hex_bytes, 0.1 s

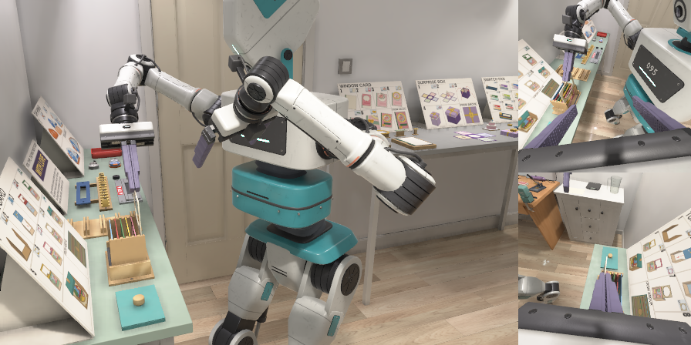R -297 374 1032, 24 72 -65, -94 0 -35, 1. L -70 258 951, -32 65 69, 79 -22 57, 128. Base. Camera 579, 0 31 95, 100 -1 0

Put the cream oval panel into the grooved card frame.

7EB8058048008157FFFFF800800800800800800000800800800
